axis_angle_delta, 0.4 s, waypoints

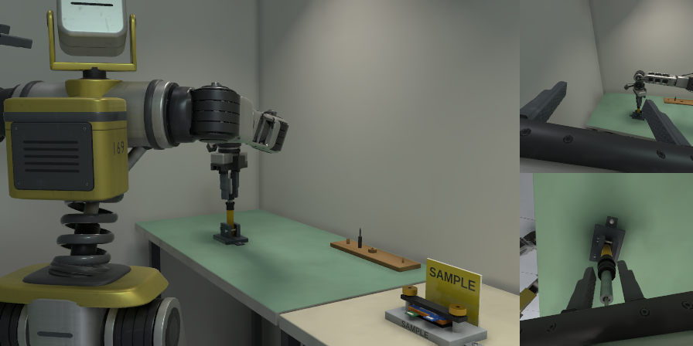R 590 -139 935, 0 0 -100, 89 -46 0, 33. L 266 295 1347, 84 -54 -8, -53 -77 -34, 110. Base. Camera -925 -449 1188, 98 14 -12, 15 -99 0

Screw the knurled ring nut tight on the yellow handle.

right position: 0.0 -0.1 0.0; rotation: 0.00 0.00 1.00 51.5
left position: 0.0 0.0 0.0
base: 0.0 0.0 0.0
